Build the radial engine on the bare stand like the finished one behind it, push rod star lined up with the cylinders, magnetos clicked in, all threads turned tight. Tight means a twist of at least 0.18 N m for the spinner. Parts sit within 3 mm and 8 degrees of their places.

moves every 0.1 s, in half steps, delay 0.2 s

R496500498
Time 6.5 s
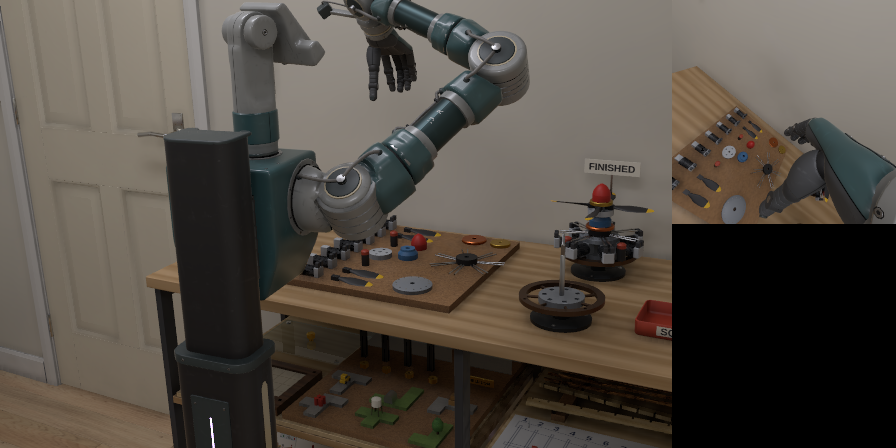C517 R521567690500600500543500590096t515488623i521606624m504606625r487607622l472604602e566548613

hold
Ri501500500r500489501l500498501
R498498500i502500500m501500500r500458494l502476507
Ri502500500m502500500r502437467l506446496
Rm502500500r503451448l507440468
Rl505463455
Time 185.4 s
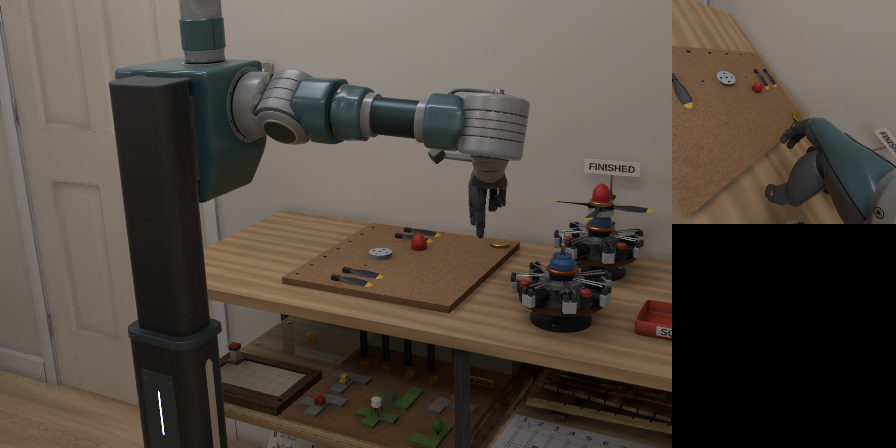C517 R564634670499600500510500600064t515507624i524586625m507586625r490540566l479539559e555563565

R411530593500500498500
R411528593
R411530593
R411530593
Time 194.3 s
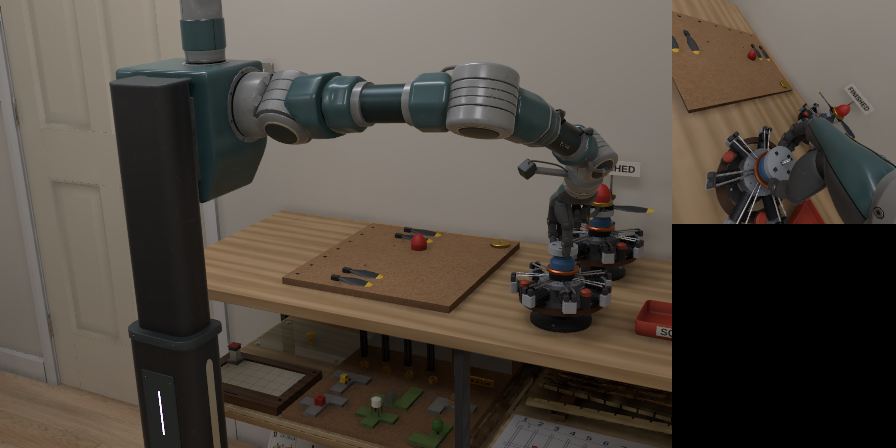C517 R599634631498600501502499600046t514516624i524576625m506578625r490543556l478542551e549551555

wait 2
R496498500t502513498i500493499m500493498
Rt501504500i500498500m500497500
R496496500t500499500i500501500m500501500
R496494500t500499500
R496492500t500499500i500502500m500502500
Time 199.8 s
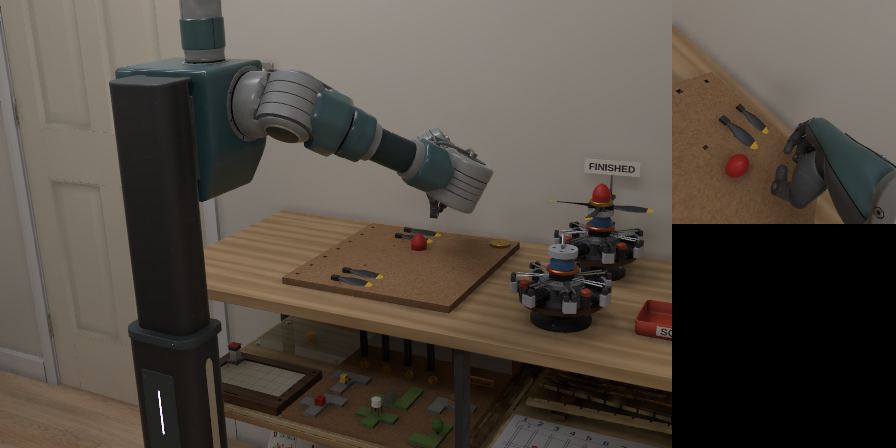C517 R551648734501600504541495591010t518529606i518565608m506543574r490540566l479539559e549599626

R453534593502508498500
R462534571502506498500
R474534552500504498500
R488530527
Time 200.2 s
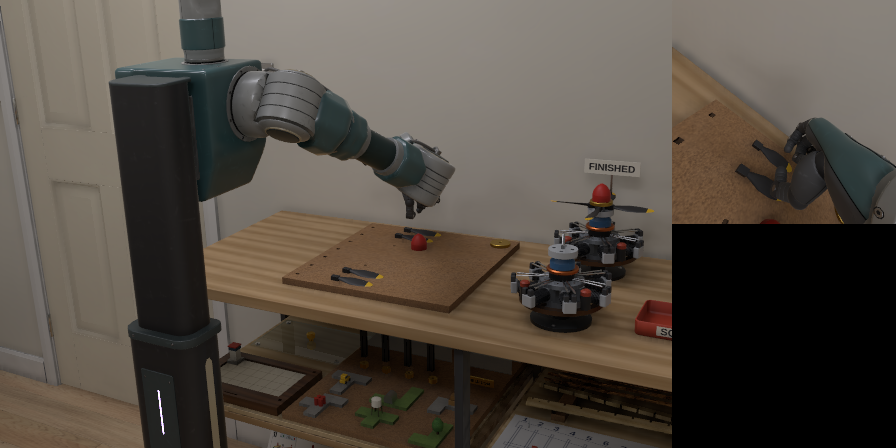C517 R542654754502600505547494588012t518528606i518566608m506543574r490540566l479539560e535601648

R493522510502502498500
R498514498
hold
hold
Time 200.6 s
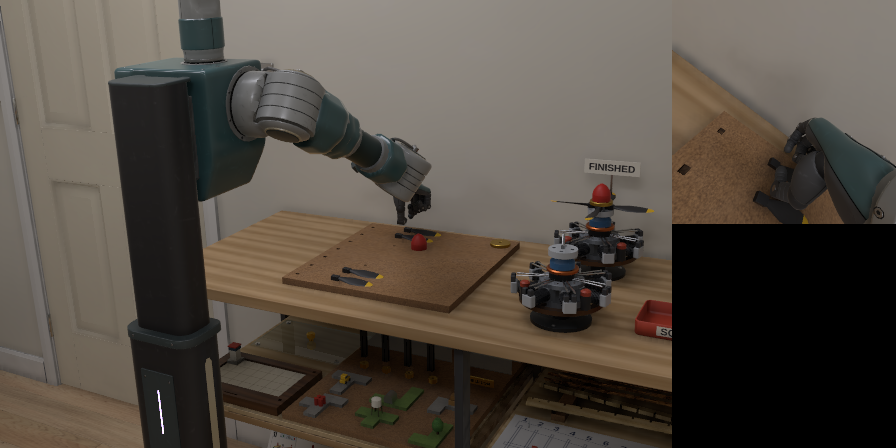C517 R537661764503600505550494587012t518528606i518566608m506543574r490540566l479539560e526602656

hold
R500510500504500506500
R504522500507500511500
R504528498
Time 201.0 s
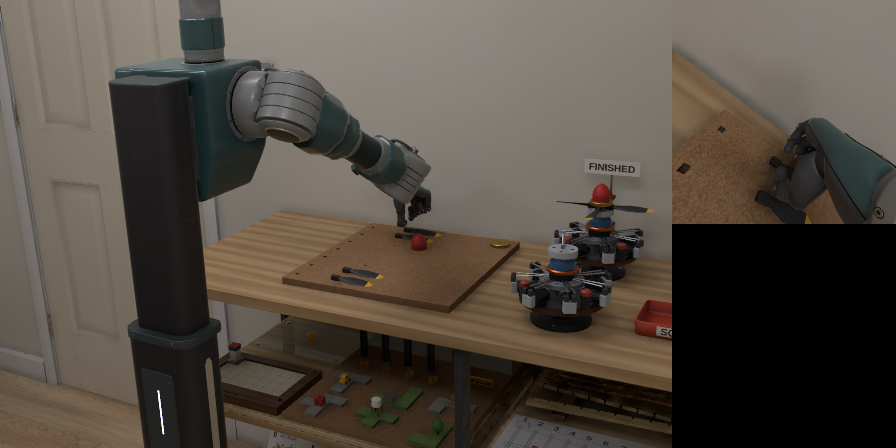C517 R537662764503600506550493586012t518528606i518566608m506543574r490540566l479539560e526602656

R498520500
R496512500
R496508498
hold
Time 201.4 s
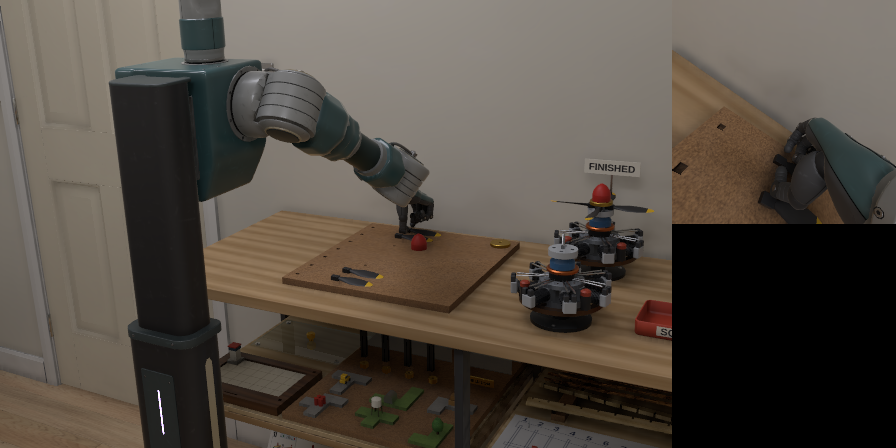C517 R538666764498600509550493586012t517528606i518566608m506543574r490540566l479539560e525604656

hold
Rt500498501
Rt500498501
hold
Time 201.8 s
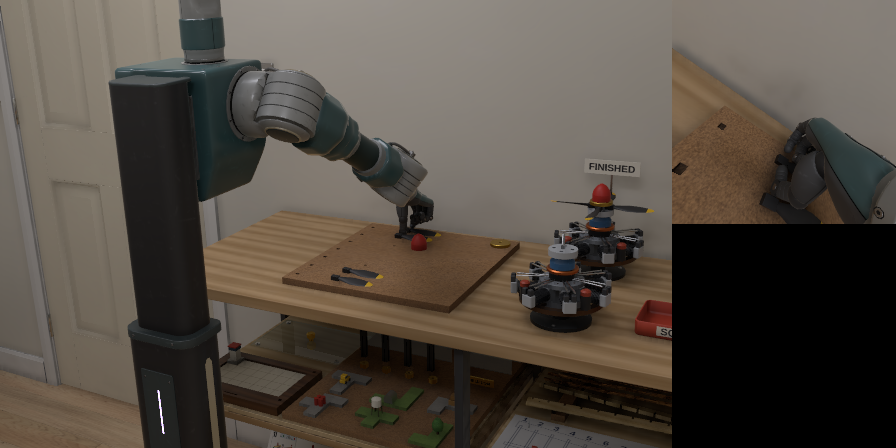C517 R538668764498600509550493586011t518529606i518566608m506543574r490540566l479539560e524604656

Rt500497501
R496500498t500503500i500495500
Rt500504500
R496502498i501495500
Ri501495500
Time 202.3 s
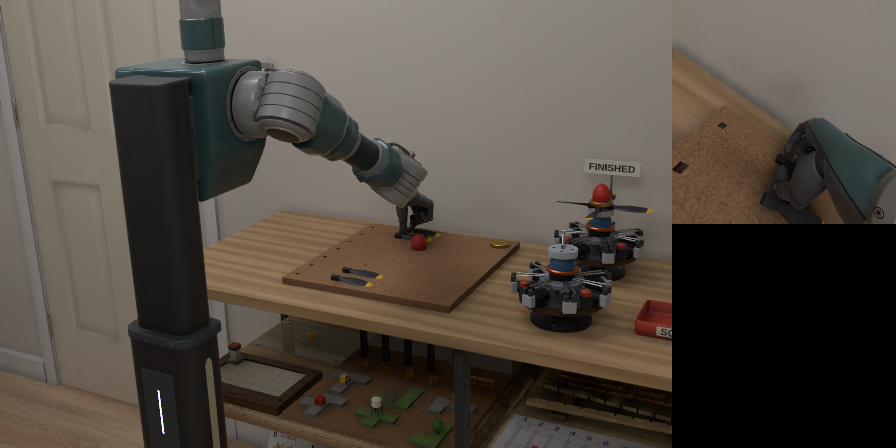C517 R538668764498600509550493586010t518530606i518565608m506543574r490540566l479539560e524604656

R498502500t500502500i501495500
Rt500502500i500495500
hold
Rt500501499i500498498m500500499r500500499l500500499
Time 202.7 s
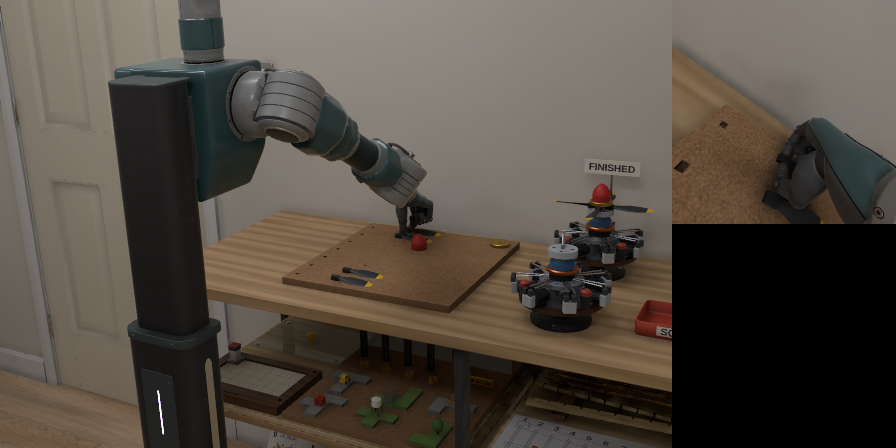C517 R538668764498600509550493586003t517533606i519558608m506543574r490540566l479539560e524604656

Rt501504498i501496497m500500497r500500497l500500497
R498496498t501506497i501494496m500500497l501500497
R498482498m500500497r500500497
R500464494500498500500t500507497i501493496m500500497r500500497l501501498
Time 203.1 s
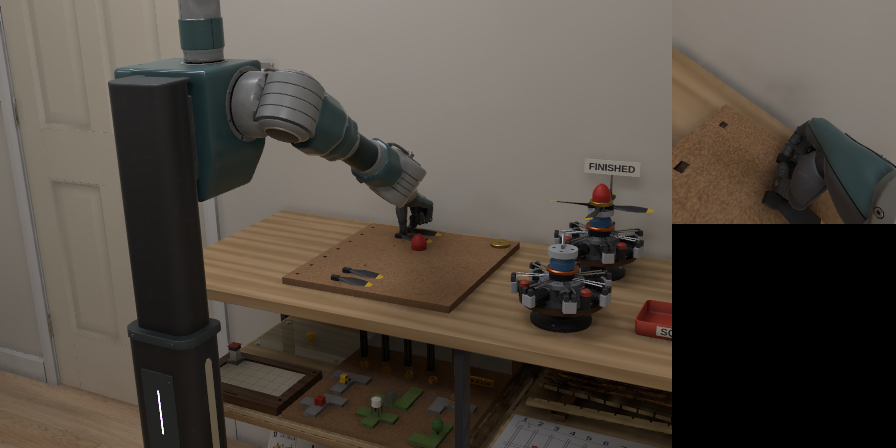C517 R538668764498600509550493586002t518534606i519557608m506543572r490540564l479539558e524604657

R508444481500494500500m500500497l500500498e542484477
R521438457498486500500m500500497r500500497l500500498
R536440426498478500500m500500497r500500497l500500498
R547450403496470500500
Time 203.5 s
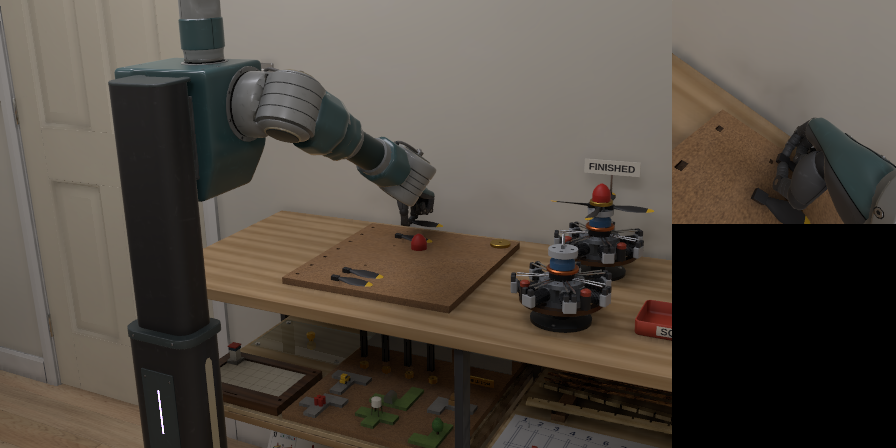C517 R539660762498600509548493588001t518534606i518557608m506543569r490540561l479540555e528603654

R555460388496464500500m500500497r500501497l500501498
R557466384494460500500
R557472380494456500500
R557472380494454500500m500501498r499501499l500501499
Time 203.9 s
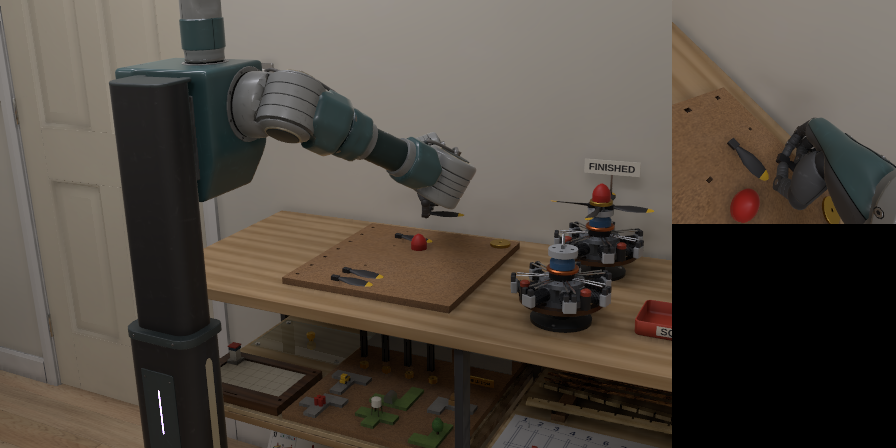C517 R549651742498600506528495596001t518534606i518557608m506543565r491541558l479540553e545600635

R559472380496452498500
R559470382496452498500
R557472382496450498500m500501500r500502499
R557470382496450498500
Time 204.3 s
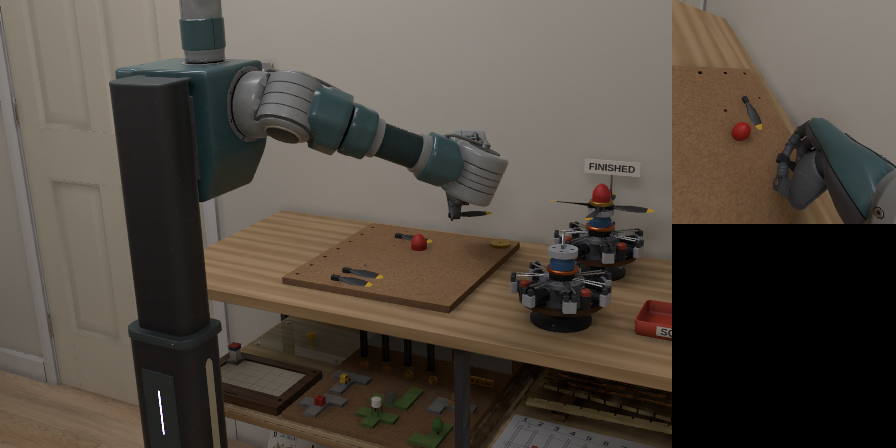C517 R562645717499600502496498600002t517534606i518557608m506544563r490542556l478541551e555593613

R557470380496450496500
R559470380496450496500e509462440
R559470380496450496500
R559470380498452496500
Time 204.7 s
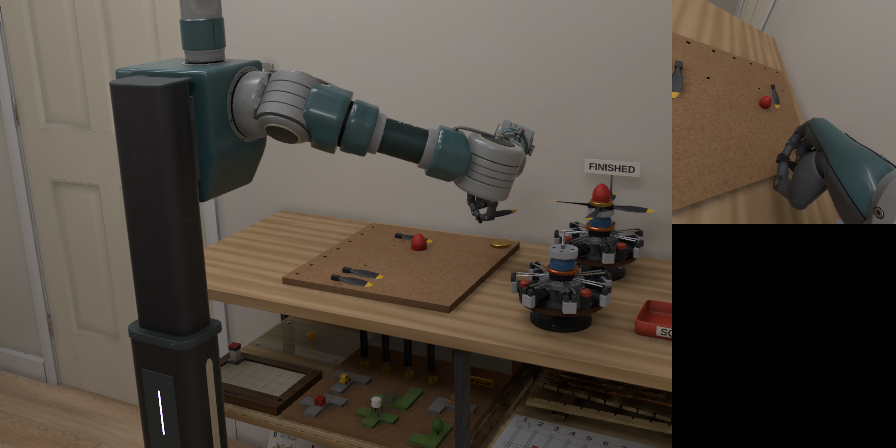C517 R572640696501600500466500594002t517534606i518557608m506545563r490543556l478541551e559586596

R557472380498454496500
R557472378498456496500
R557470378498458498500
R555472382498462498500
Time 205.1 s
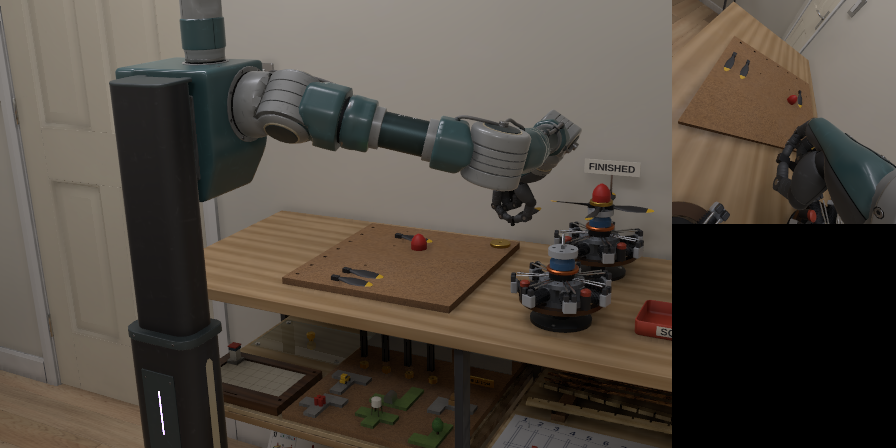C517 R586634669506600500434504575002t517534606i518557608m506545563r490543556l478541551e560578585

R550478392498468498500
R543484407500474498500
R536494425500480498500
R524506446498488498500
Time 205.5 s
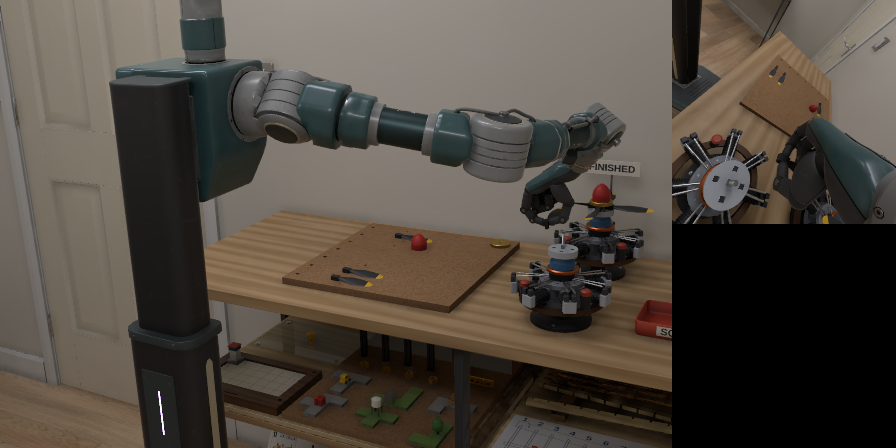C517 R598629646508600502417505556002t517534606i518557608m506545563r490543556l478541551e559573579

R510516471498494498500
R501516490
hold
R496502500
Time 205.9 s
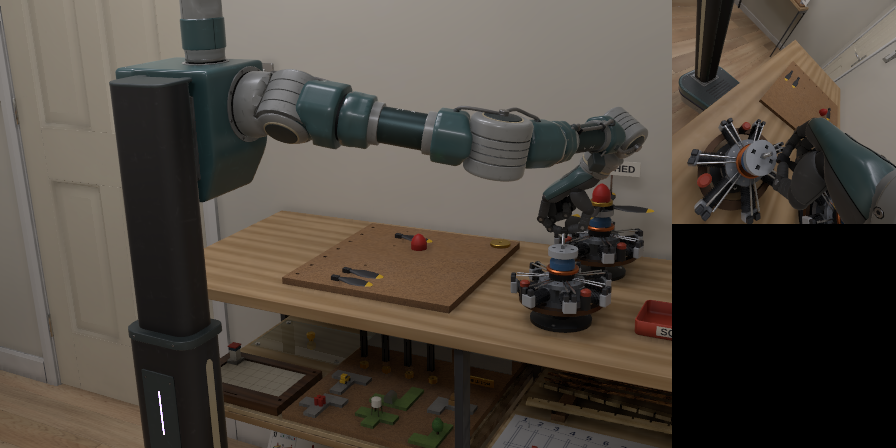C517 R603631637509600503413506549002t517534606i518557608m506545563r490543556l478541551e559572577

hold
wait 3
R496502498500496500500
R496506494500492500500
R494508494500490500500
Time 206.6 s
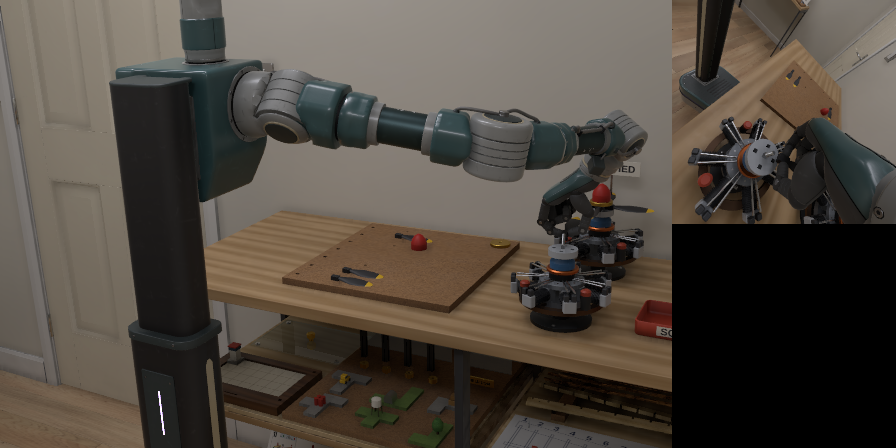C517 R603632637509600502413507549002t517534606i518557608m506545563r490543556l478541551e559573577

R494508496500492500500
R496508498
R496506498
hold
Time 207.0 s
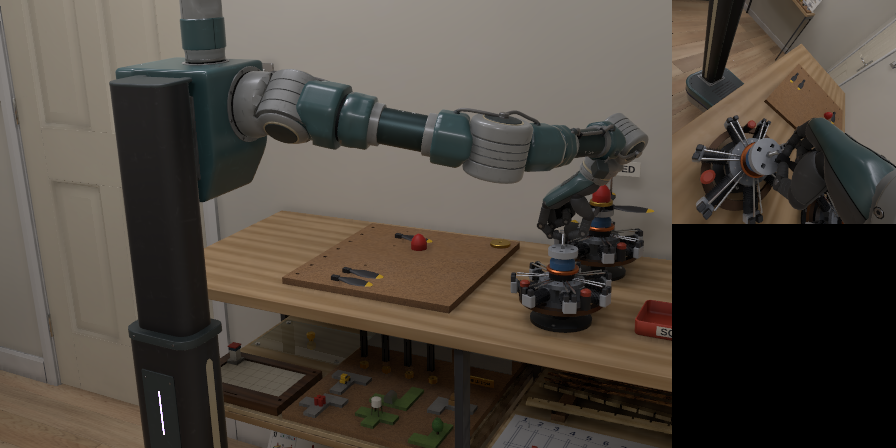C517 R603634636508600503411506544002t517534606i518557608m506545563r490543556l478541551e559574578

R494502498
R492502497
R490500497500500502500
R492496497502500504500
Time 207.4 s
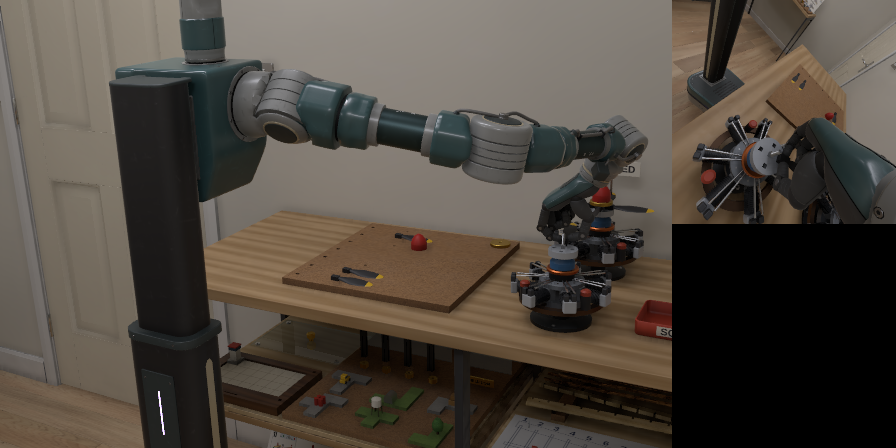C517 R602635636508600503410506544002t517534606i518557608m506545563r490543556l478541551e559574579

R494498500501500508500
R498502500499500512500
R500504502499500514500
R500504502499500514500
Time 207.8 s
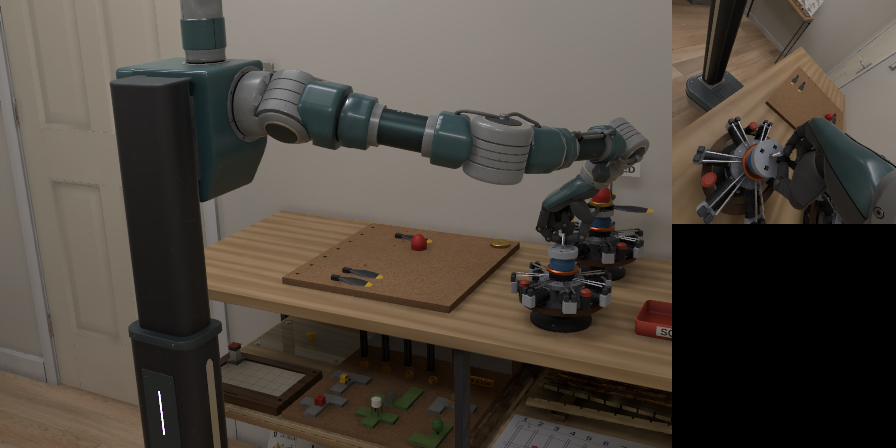C517 R602635636505600503410503544002t517534606i518557608m506545563r490543556l478541551e559575579

R498504500497500510500
R496502500
hold
hold
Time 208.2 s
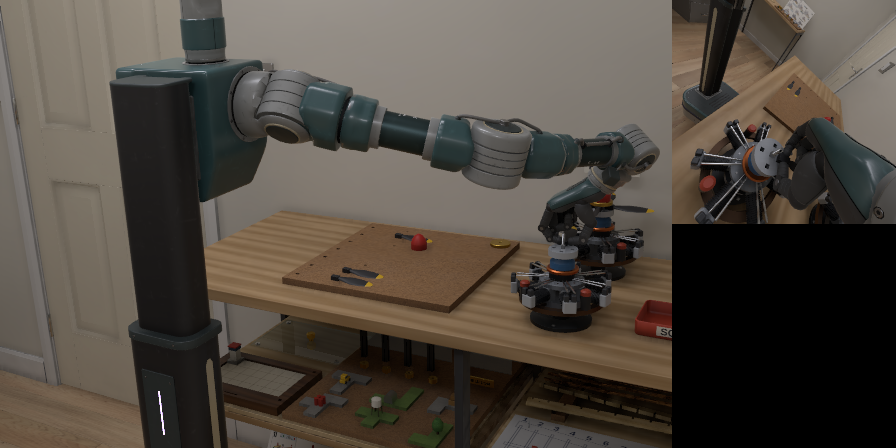C517 R602636636497600503410496544002t517534606i518557608m506545563r490543556l478541551e560578586

Rt500505498i501494498
R496496500t500502499i500498499
Rt500499500i500501500
Rt500498500
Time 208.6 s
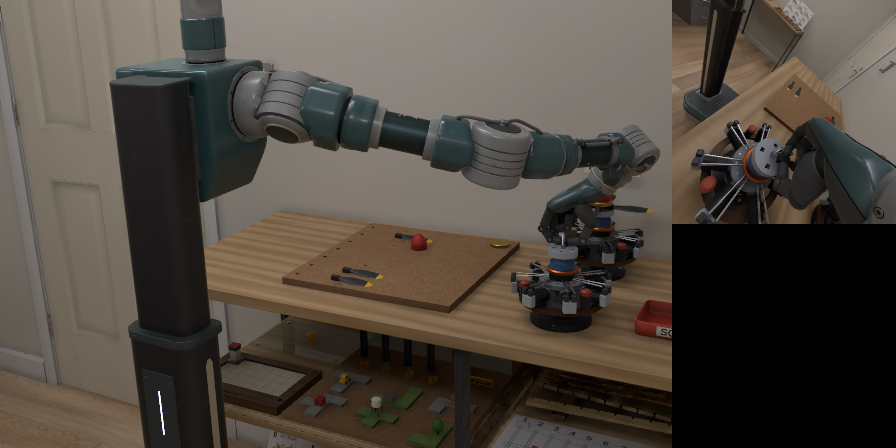C517 R602636636496600501410496544002t517534606i518557608m506545563r490543556l478541551e560578587

Rt500497500i500502499
Rt500497500i500502499
Rt500495501i499506500m500499502r500499501l500499501
Rt500498500m500499505r500499502l500499504
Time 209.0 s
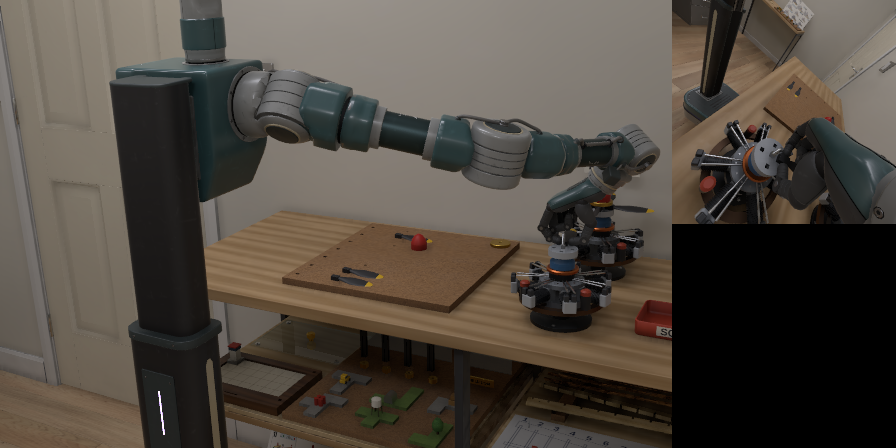C517 R602636636496600501410496544005t517532606i518559608m506545563r490543556l478541551e560578587

Rm500498507r500498506l500499503
Rt501500500i500503500m500499507r500499504l501499506
R496496500m500500506r500499506l501499504
R496490500t500499500i500501500r500499505l501499504
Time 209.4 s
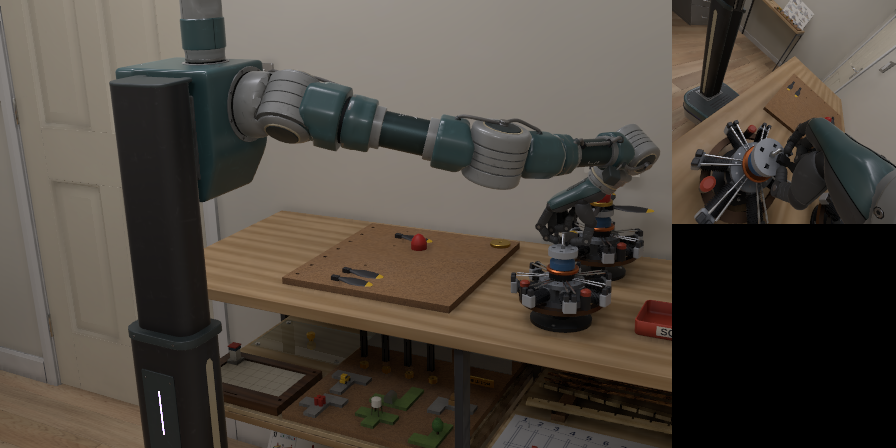C517 R602636636496600501410496544010t517529606i518564608m506544568r490542559l478540554e560578587

R496482498r500499503
R492474503500502500500m500500501r500500502
R483462519500508500500
R471460542500514500500
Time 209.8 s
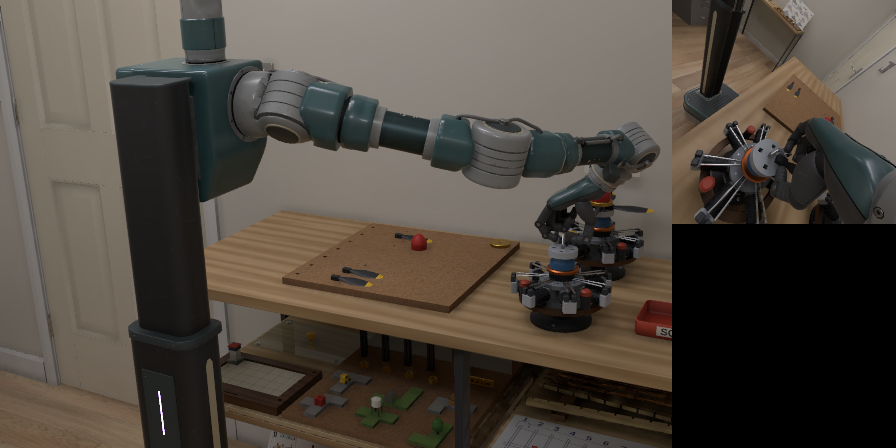C517 R602634636496600501410496544012t517528606i518566608m506543574r490540565l479539559e560577586

R455476569500522500500
R443500592500530500500
R436518603500536498500
R434526609502540498500
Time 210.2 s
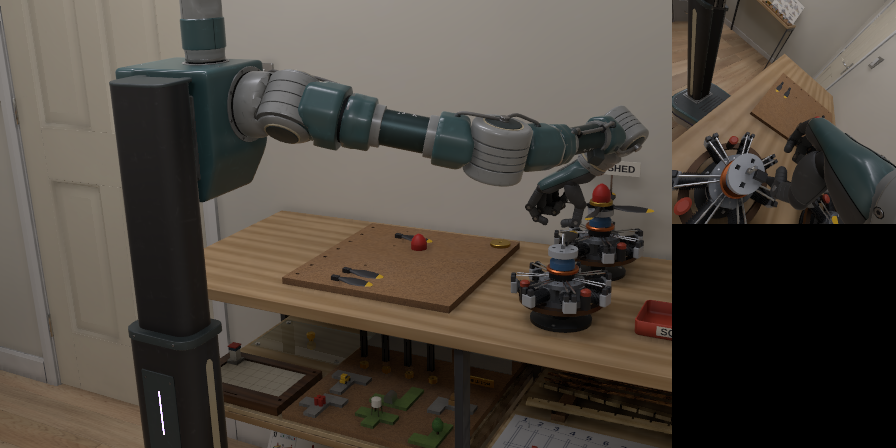C517 R597628644496600502415496552012t517528606i518566608m506543574r490540566l479539560e560576583

R432528609502544498500e498514504
R432530607502546500500
R432530607502548500500
R432532609504550498500
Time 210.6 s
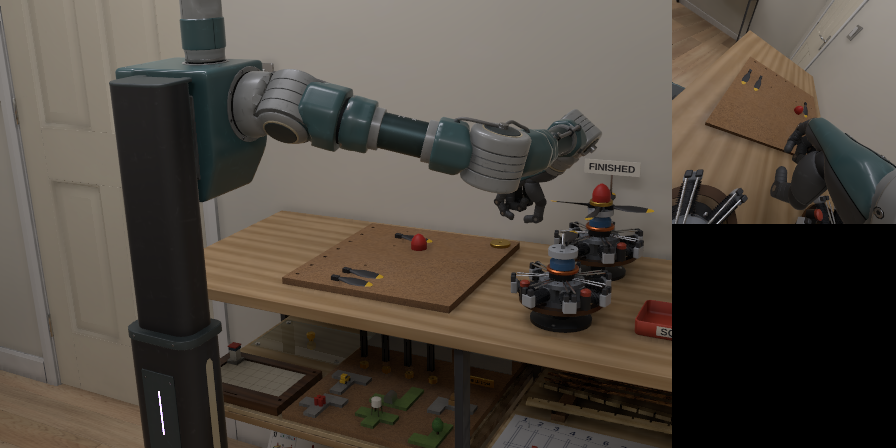C517 R584632666497600502432496573012t517528606i518566608m506543574r490540566l479539560e559579583

R432532609502552498500
R432532609502552498500
R432530609502552498500
R432530609502552496500
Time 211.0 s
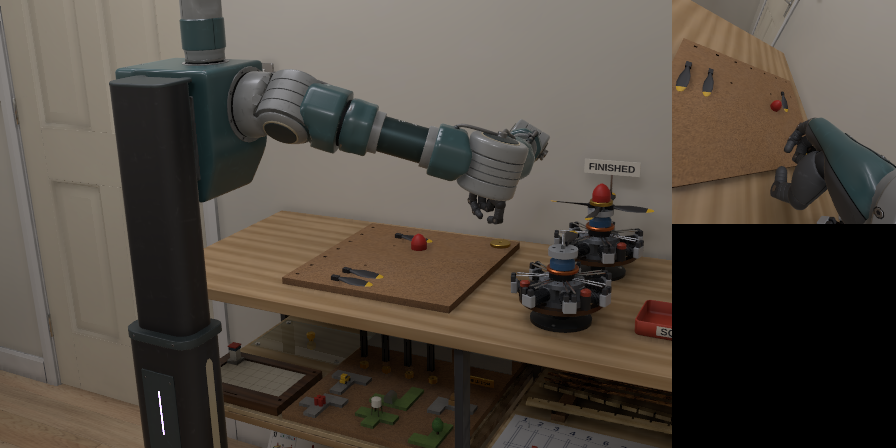C517 R571639688497600503461496592012t517528606i518566608m506543574r490540566l479539560e559584588

R430530609502552496500
R429530611502550498500
R430532609502548498500
R432532609502546496500
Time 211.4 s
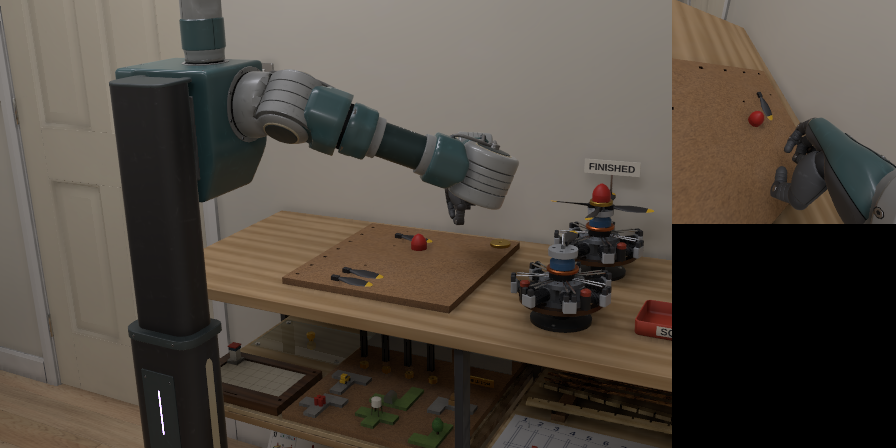C517 R557645710499600504496496600012t517528606i518566608m506543574r490540566l479539560e557591602

R432532609502544496500e443546616
R434530605500540496500
R438530598500534496500
R446532582500528498500
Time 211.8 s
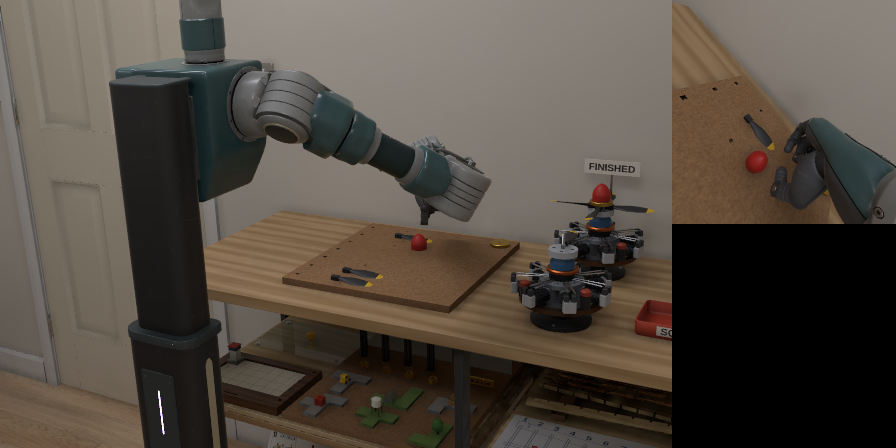C517 R545650730500600505524495597012t517528606i518566608m506543574r490540566l479539560e548602624

R459532563500522498500
R471532544500516498500
R482528523
R491520507
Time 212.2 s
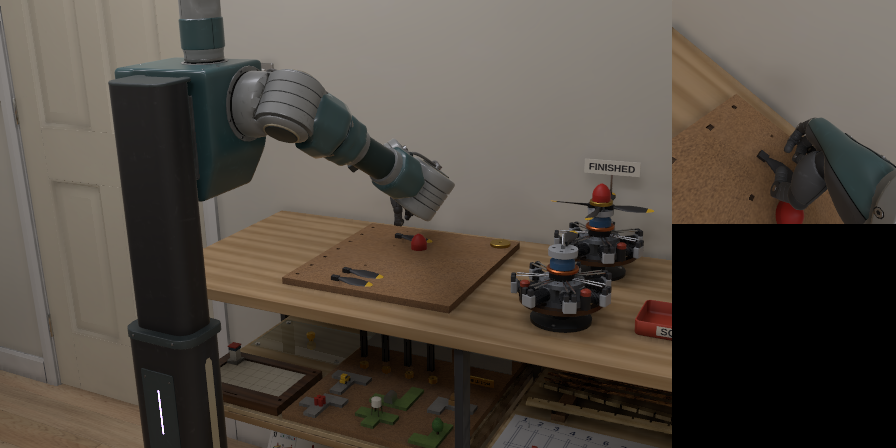C517 R534657749502600505546495589012t517528606i518566608m506543574r490540566l479539560e534607643

R498510500
hold
hold
R498512498506502502500
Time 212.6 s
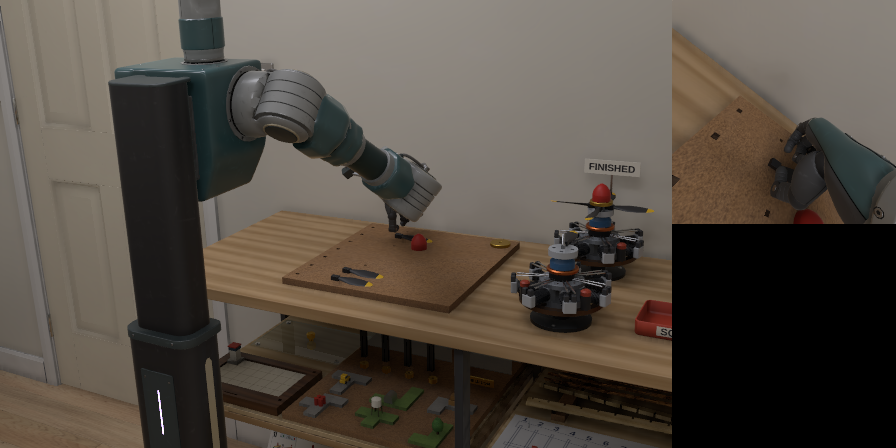C517 R531662753502600505550495586012t517528606i518566608m506543574r490540566l479539560e530609646

R500524494510504507500
R500528494
R498518498
R496512500
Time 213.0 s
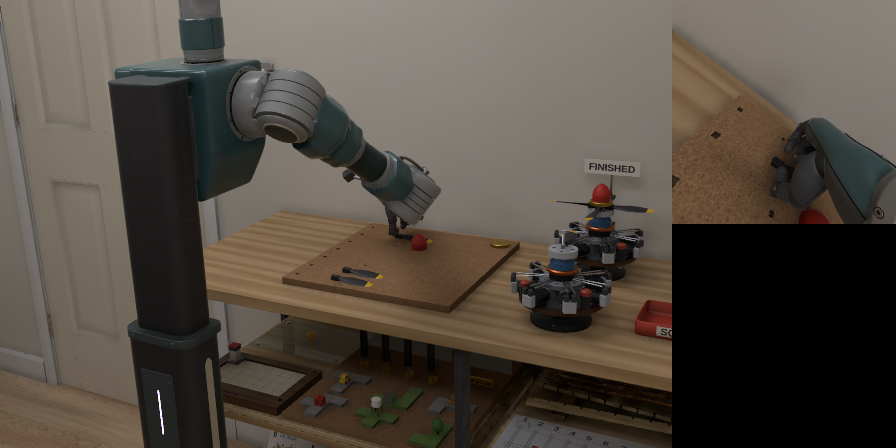C517 R531665753500600508551493585012t517528606i518566608m506543574r490540566l479539560e530610645

R496506500500500500500
hold
hold
hold
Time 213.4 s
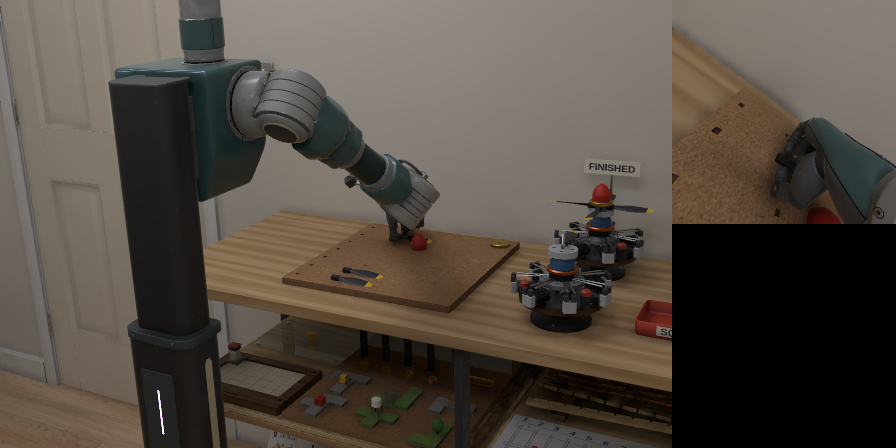C517 R532668753499600509552493585012t517528606i518566608m506543574r490540566l479539560e529611645

R498500500t500505500i500495500
hold
R496502500i501495500
Ri501495500
Ri501495500
Rt501502500i501495500
